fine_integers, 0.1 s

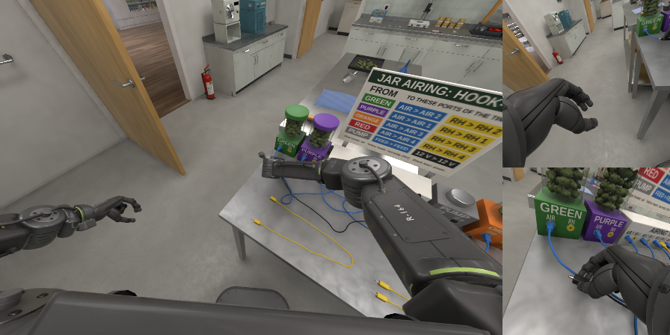R 631 -86 33, 33 18 -93, 49 -87 0, 8, tips 12 30 104, 19 50 106, 4 52 104, -8 34 48, -18 34 44. L 336 401 140, 3 -37 -93, -100 -8 0, 21, tips 12 -22 105, 20 -56 106, 5 -56 105, -8 -34 56, -18 -33 50. Base. Head 4 50. Camera 131 7 656, 64 4 -77, 7 -100 0
63130,-8649,3284,-28970,-7512,-5602,825,1158,2990,10378,1949,4984,10574,445,5165,10430,-822,3425,4841,-1817,3379,4366,33579,40141,13983,21011,-19307,4119,2099,1214,-2231,10472,1977,-5590,10569,540,-5590,10496,-823,-3399,5550,-1805,-3325,4996,0,0,0,678,8732

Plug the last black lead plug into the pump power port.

63097,-8665,3552,-28966,-7510,-5586,0,1649,5715,9067,1686,3317,9874,494,4050,9940,-820,3539,4731,-1820,3496,4257,33550,40137,13986,21016,-19315,4122,2103,1226,-2233,10474,1900,-5648,10568,506,-5569,10538,-825,-3399,5494,-1749,-3328,4922,-4,-9,0,678,8732
